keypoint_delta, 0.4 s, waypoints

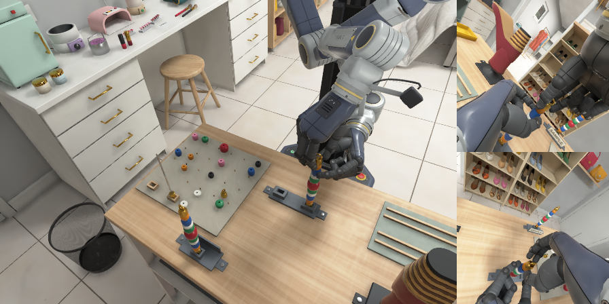R 148 460 419, 0 100 0, -88 0 -47, 23, tips 15 28 124, 24 66 125, 6 66 125, -10 40 66, -22 39 60. L 152 497 421, -93 18 -32, -32 0 95, 5, tips 15 -33 124, 15 -62 125, 7 -45 63, -10 -43 56, -22 -41 51. Base. Camera 652, -7 71 70, 100 9 0

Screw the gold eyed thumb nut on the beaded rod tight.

R499499501490501519511501482t500500500i499500499m500500500r500500500l500500500 L500500500501500495498500506t500487496i502514495m500500500r500501500l501501500 B500500500
